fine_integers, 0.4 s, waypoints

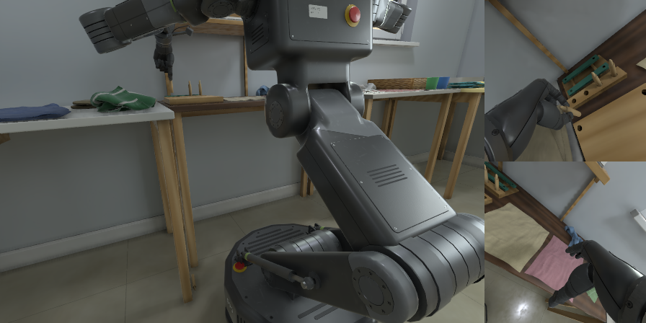R 400 -262 983, 0 0 -100, 100 0 0, 96, tips 15 -12 123, 21 106 124, 4 106 125, -13 107 122, -28 104 102. L 602 266 888, 0 0 -100, -100 1 0, 2, tips 15 -34 124, 16 -58 126, 6 -45 63, -10 -42 56, -22 -42 51. Base. Camera -506 429 848, 86 -39 -32, -42 -91 -3
39993,-26156,98304,-22206,-22206,25,9600,1494,-1203,12307,2111,10564,12424,394,10632,12533,-1255,10667,12163,-2815,10435,10223,60169,26595,88803,-22067,22328,-30,239,1530,-3406,12429,1583,-5801,12551,618,-4490,6305,-1004,-4241,5585,-2187,-4189,5076,0,0,0

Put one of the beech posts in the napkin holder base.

39978,-26112,98320,-22208,-22210,39,9600,1492,-1200,12307,2112,10562,12425,393,10631,12533,-1256,10666,12164,-2816,10434,10224,57493,28889,87856,-22087,22355,7,0,1630,-4524,12114,1771,-4668,12150,612,-4494,6300,-1017,-4261,5574,-2109,-4106,5133,-1,-8,0
